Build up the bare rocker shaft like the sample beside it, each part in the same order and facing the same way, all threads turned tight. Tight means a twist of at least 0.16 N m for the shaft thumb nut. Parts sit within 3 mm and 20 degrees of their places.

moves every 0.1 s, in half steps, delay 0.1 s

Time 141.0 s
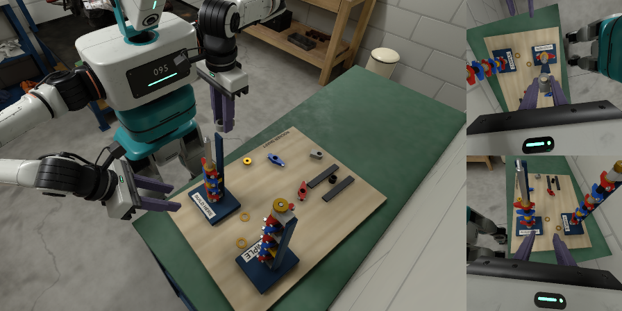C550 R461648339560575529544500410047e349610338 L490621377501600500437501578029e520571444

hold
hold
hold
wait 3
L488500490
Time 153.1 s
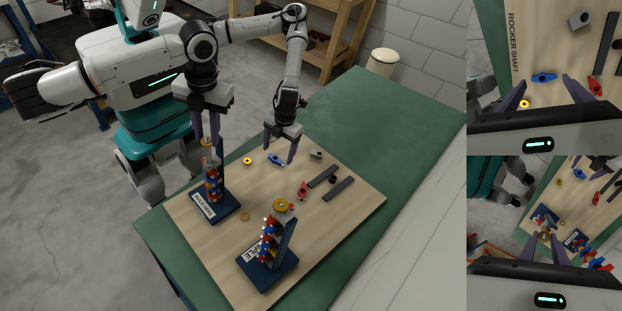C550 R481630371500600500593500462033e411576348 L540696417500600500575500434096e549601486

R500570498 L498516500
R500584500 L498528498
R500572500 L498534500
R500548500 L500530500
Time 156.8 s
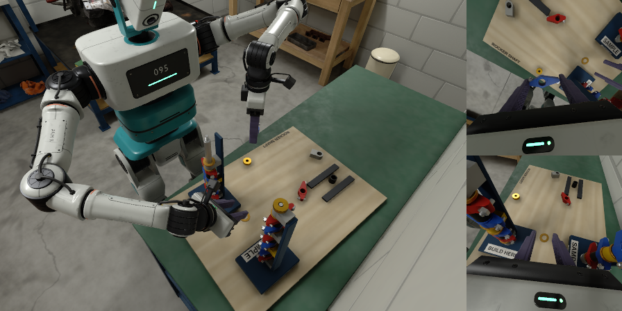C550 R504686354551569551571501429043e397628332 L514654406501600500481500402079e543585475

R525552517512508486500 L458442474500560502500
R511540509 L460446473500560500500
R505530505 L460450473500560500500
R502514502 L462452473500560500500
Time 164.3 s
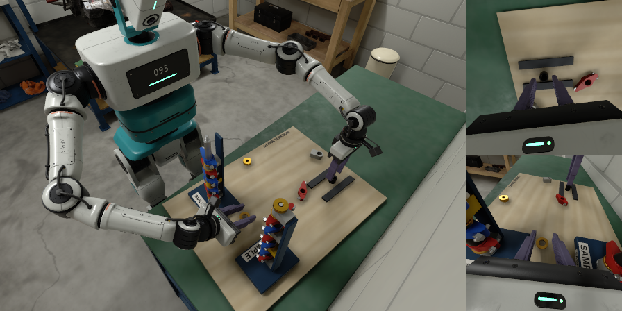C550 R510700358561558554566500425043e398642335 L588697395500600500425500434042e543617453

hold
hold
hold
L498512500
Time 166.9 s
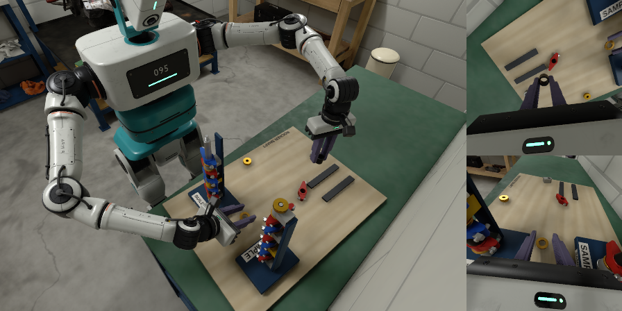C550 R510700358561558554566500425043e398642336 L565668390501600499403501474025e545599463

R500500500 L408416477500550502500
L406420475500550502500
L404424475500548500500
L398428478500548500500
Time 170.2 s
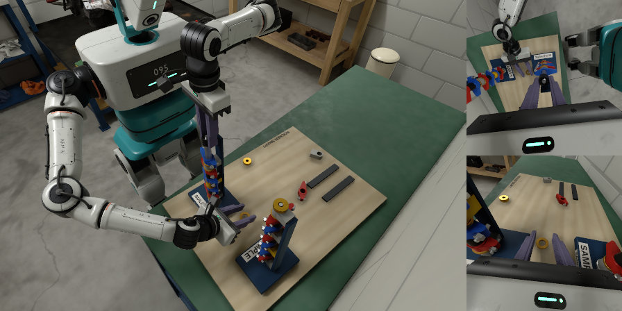C550 R510700358561558554566500425043e398642336 L482631372500600500438500579025e517578436

L500560500
L500552500
L500534500
L500518500
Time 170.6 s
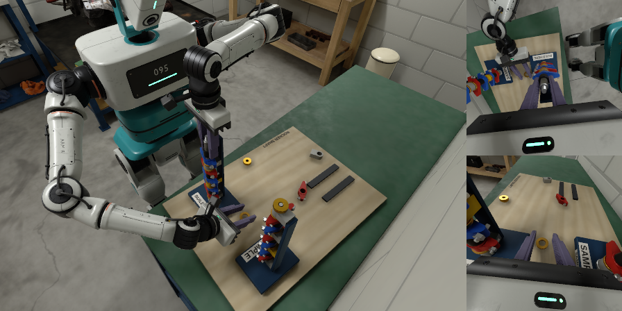C550 R510700358561558554566500425043e398642336 L482642372500600500438500579025e520582436

L500508500500500500513
hold
hold
hold
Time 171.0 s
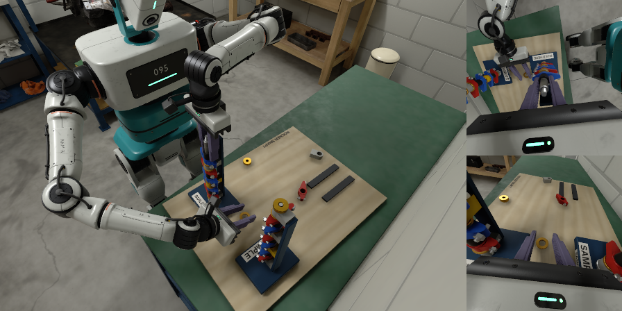C550 R510700358561558554566500425043e398642336 L482644372500600500438500579025e521583436

hold
hold
L502500502
L511496509
L523492517
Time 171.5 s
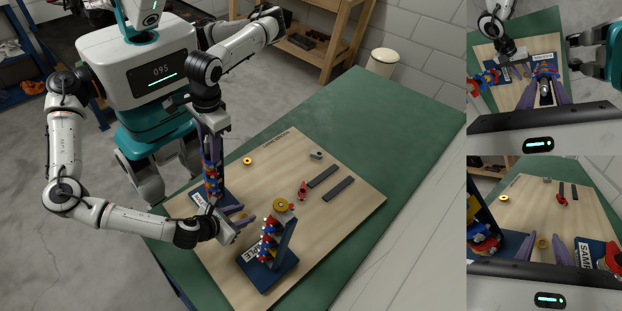C550 R510700358561558554566500425043e398642336 L483644372500600500438500579038e522583436

L538484529e525488537
L552484537500502500500
L569504533500510500500
L582534523500520500540
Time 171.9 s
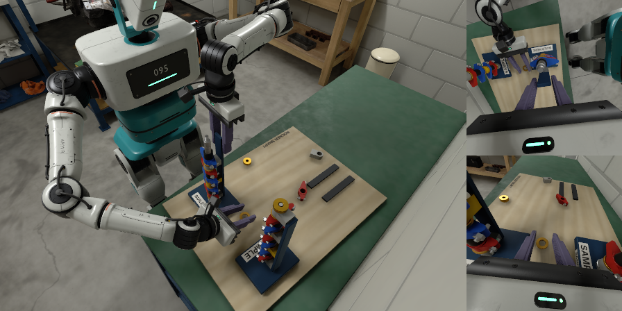C550 R510700358561558554566500425043e398642336 L492641379500600500440500580038e527582443

L588560510500530500540
L589572504500534500540
L591578501500536498540
L591580499500536498524
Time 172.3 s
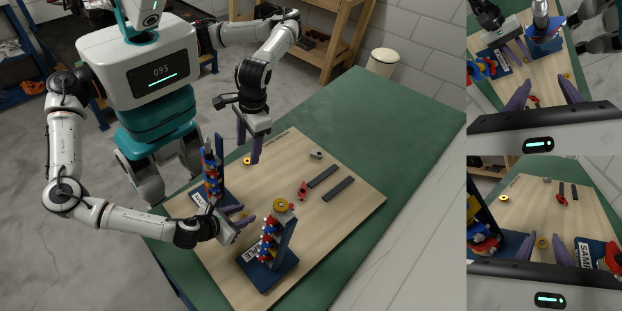C550 R510700358561558554566500425043e398642335 L511654381499600500459500591082e537591451

L591580499500536498500
L591578499500536498500
L591578501500536500500e516542512
L591578499500536500500e511540509
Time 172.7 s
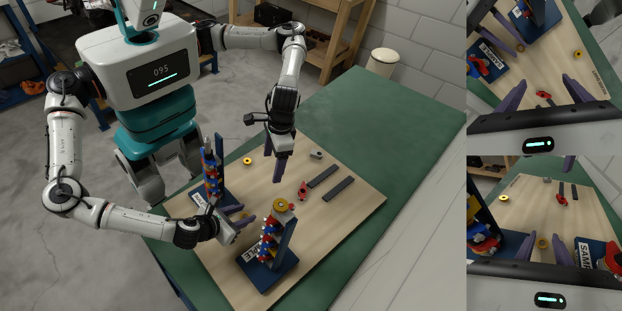C550 R510700358561558554566500425043e398642335 L531672381499600500485500599096e542602455

L591578499500536498500e507540505
L589576500500534498500
L579568501498532498500
L566558499498528498500
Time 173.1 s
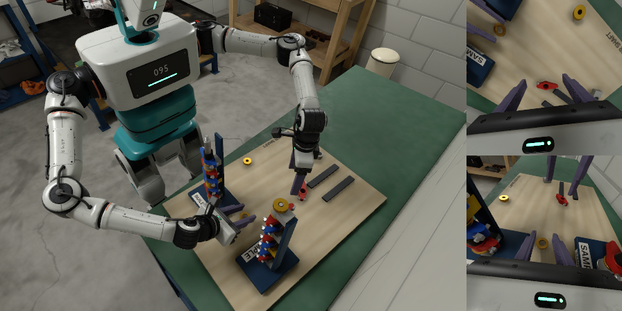C550 R510700358561558554566500425043e398642336 L551689381499600501511500599096e544611455

L546540500500518498500
L526522498500510498500
L512510500500506498500
L504502499
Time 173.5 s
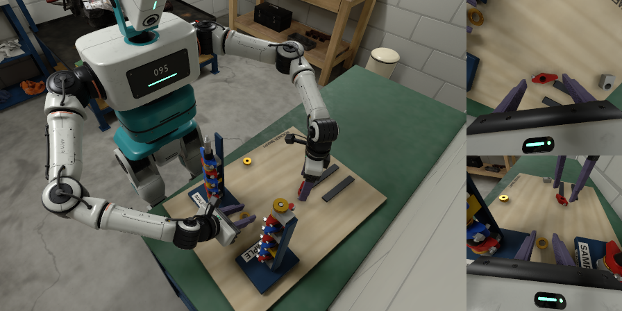C550 R510700358561558554566500425043e398642335 L559697381500600500524500597096e543617454

hold
hold
hold
L500514500
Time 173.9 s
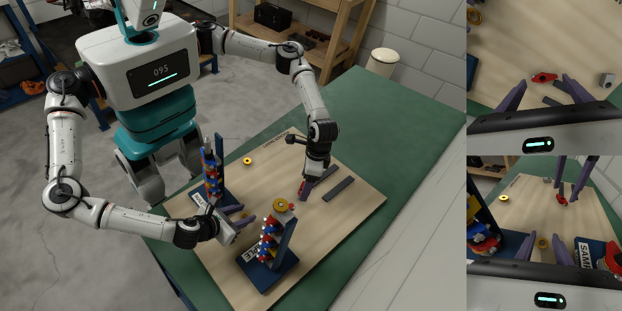C550 R510700358561558554566500425043e398642335 L560697381500600500524500597096e543617453

L500528500498498500500
L500534500
L500530500
L500520498
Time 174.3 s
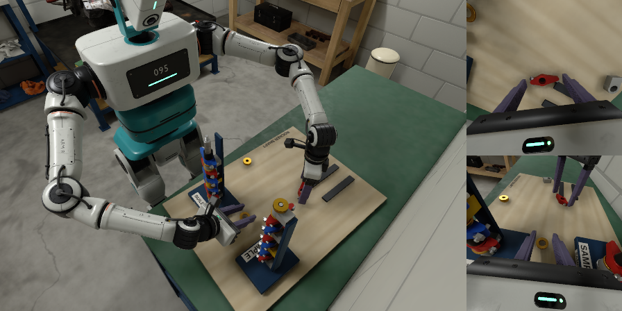C550 R510700358561558554566500425043e398642336 L560702381500600499523501597096e543619454

L500510500500500500460
L500504500500500500460
L500502500500500500460
L500500500
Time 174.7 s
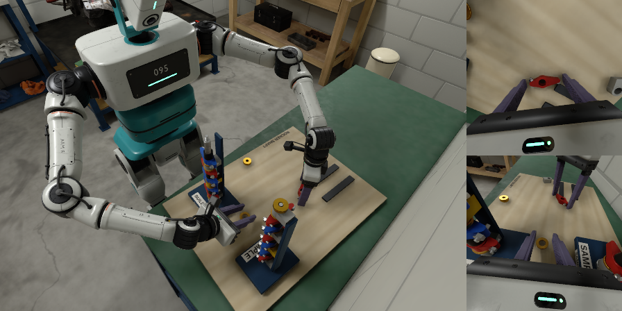C550 R510700358561558554566500425043e398642336 L560704381500600499524501597095e543621453

L500498500500500500460
L500498500500500500490
L500496500500500500490
L500484500500500500490
L500468500
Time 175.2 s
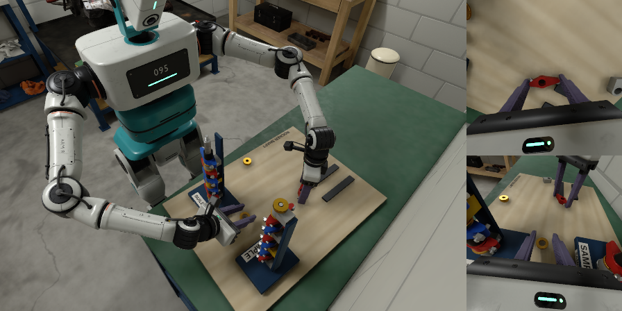C550 R510700358561558554566500425043e398642336 L560704381500600499524501597079e543621453

L494446499
L484426498500496500500
L463410495500490500500
L440406492502486500500
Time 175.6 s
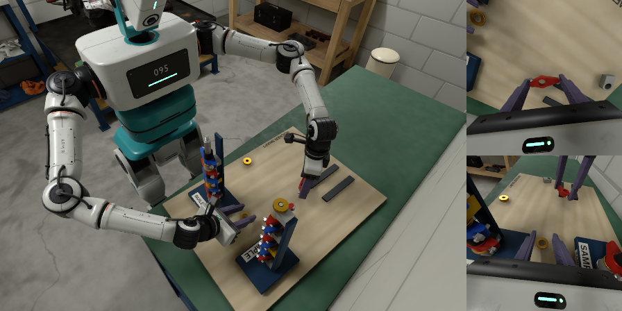C550 R510700358561558554566500425043e398642336 L558693381500600499522501597079e544616455

L426406490502484502500
L422408489500482502500e489446491
L424408491500482500500
L426406492500482500500
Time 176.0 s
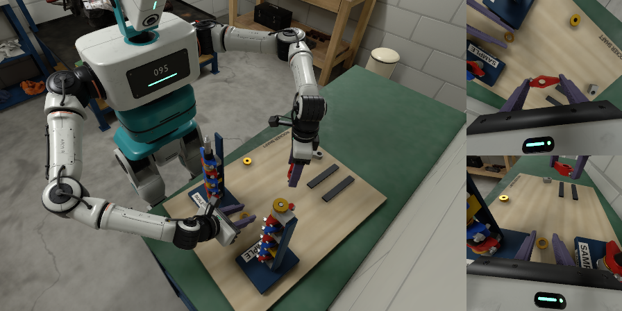C550 R510700358561558554566500425043e398642336 L543673379500600499511501599079e542605454

L424406494500480502500
L425408496500478502500
L424408503502474502500
L424406507500470502500
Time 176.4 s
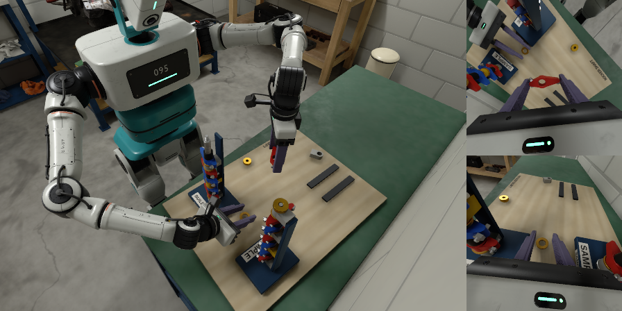C550 R510700358561558554566500425043e398642335 L527653377500600499495501600079e538594452

L423410511500466500500
L419416513500462500500e465442493
L410424507500458502500
L405436499500458502500
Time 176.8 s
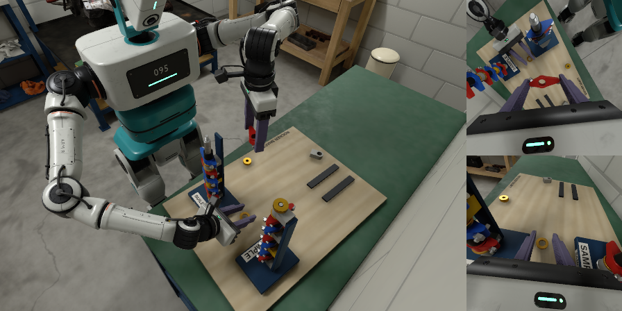C550 R510700358561558554566500425043e398642335 L510633379501600499470501595079e532582450

L412454490500460502500
L424470489500466500500
L446484491500476500500
L467492495500486502500
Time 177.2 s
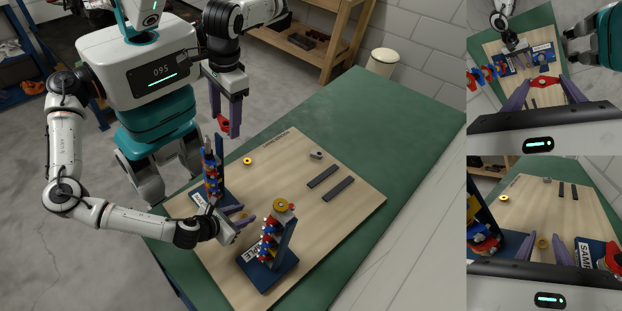C550 R510700358561558554566500425043e398642335 L489622378501600500442500581079e520573443

L486496498500494502500
L498498498
hold
hold
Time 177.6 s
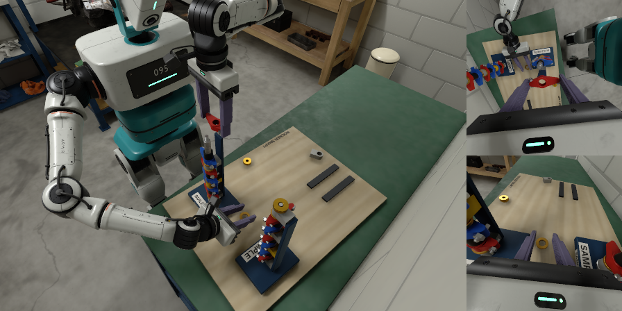C550 R510700358561558554566500425043e398642335 L486621377500600500438500579079e519572443

hold
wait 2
L488500490
L475502479
L468504474
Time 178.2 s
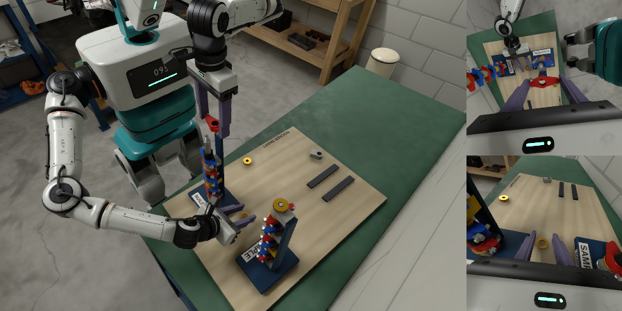C550 R511700358561558554566500425043e398642335 L485621376500600500438500579079e518572442

L472504476
L484512486
L495522497
L500524500
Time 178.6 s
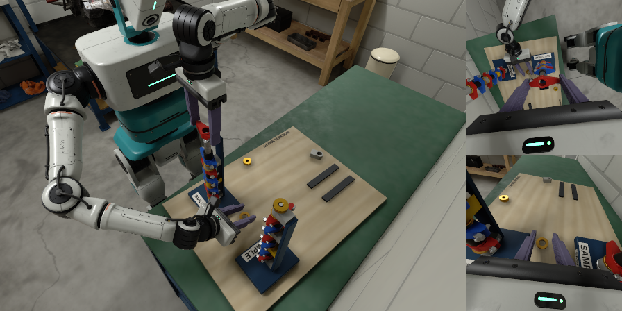C550 R510700358561558554566500425043e398642335 L480623372500600500438500579079e513573437

L500520500
L500516500
L500518500
R496504501 L500528500e508504503
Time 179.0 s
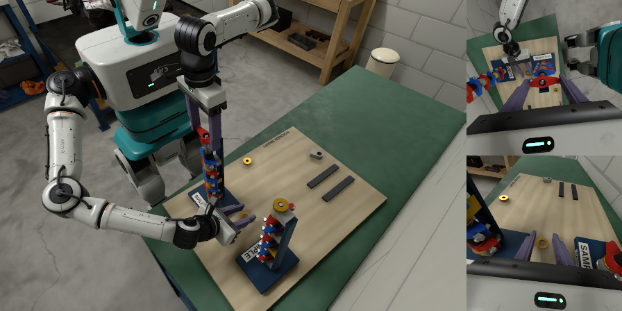C550 R510700358561558554566500425043e398642335 L480628372500600500439500579079e515575437

R492508501 L500540500
R494510501500502498500 L500540500
R498512500 L500534500
R500510500 L500522500
